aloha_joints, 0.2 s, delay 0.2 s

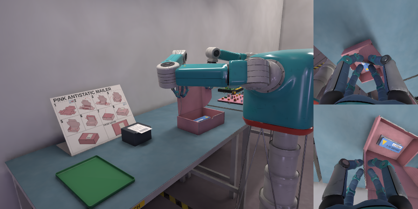R joints 82 37 -57 92 84 -99 5, 485 -95 1013, 7 6 -100, 42 90 8, 19, tips 0 -17 122, 15 0 123, 0 15 122, -16 0 123. L joints 79 48 -58 95 -92 97 84, 494 168 1011, 6 -6 -100, 93 36 3, 20, tips 0 17 123, 16 0 123, 0 -17 123, -17 0 123. Torso joints 438. Base. Camera -279 1022 1282, 73 -63 -27, -67 -74 -5
[1.383, 0.829, -1.009, 1.657, -1.604, 1.688, 1.459, 0.16, 0.000, 0.017, 0.123, 0.016, 0.000, 0.123, 0.000, -0.017, 0.123, -0.017, 0.000, 0.123, 1.425, 0.637, -0.995, 1.607, 1.471, -1.728, 0.087, 0.15, 0.000, -0.017, 0.122, 0.015, 0.000, 0.123, 0.000, 0.015, 0.122, -0.016, 0.000, 0.123, 0.438, 0.000, 0.000, 0.000]

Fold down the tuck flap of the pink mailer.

[1.275, 0.987, -0.860, 1.633, -1.430, 1.606, 1.273, 0.29, 0.000, 0.025, 0.123, 0.025, 0.000, 0.123, 0.000, -0.024, 0.123, -0.025, 0.000, 0.123, 1.526, 0.680, -0.895, 1.543, 1.571, -1.782, -0.398, 0.25, 0.000, -0.023, 0.123, 0.023, 0.000, 0.124, 0.000, 0.022, 0.123, -0.023, 0.000, 0.123, 0.438, 0.000, 0.000, 0.000]
